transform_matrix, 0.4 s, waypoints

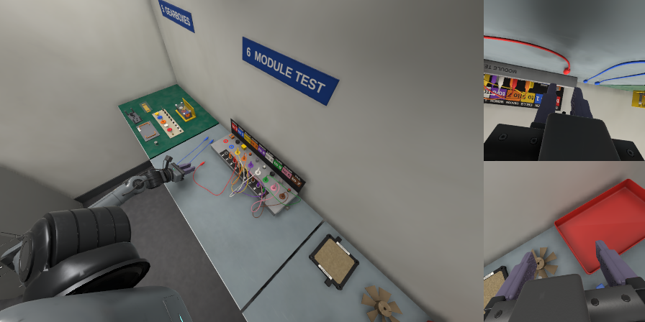R 454 -431 223, 68 -30 -67, -41 -91 0, 94. L 297 608 58, 85 14 -50, -16 99 0, 25. Base. Head 50 55. Camera 206 56 801, 37 45 -82, 77 -64 0
right matrix: 0.614 -0.406 0.677 0.454 -0.270 -0.914 -0.303 -0.431 0.742 0.004 -0.671 0.223; gripper: 0.094
left matrix: -0.496 -0.163 0.853 0.297 -0.078 0.987 0.143 0.608 -0.865 0.004 -0.502 0.058; gripper: 0.025
base: 0.000 0.000 0.000
head: 0.881 0.956

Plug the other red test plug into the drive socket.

right matrix: 0.614 -0.406 0.676 0.453 -0.270 -0.914 -0.303 -0.431 0.741 0.003 -0.671 0.223
left matrix: -0.494 -0.128 0.860 0.359 -0.067 0.992 0.109 0.623 -0.867 -0.003 -0.498 0.022
